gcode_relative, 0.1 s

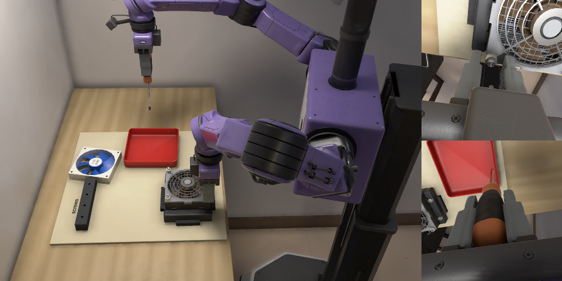R 586 -96 265, -1 1 -100, 24 -97 -1, 30. L 342 185 89, 0 0 -100, 25 -97 0, 27. Camera 187 992 948, 14 -76 -64, -98 -20 2

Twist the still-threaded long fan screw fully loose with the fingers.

T1 G91 G1 X0.0 Y0.0 Z0.0 A0.0 B0.0 C0.0 S20.2
T2 G91 G1 X-0.3 Y0.2 Z-0.7
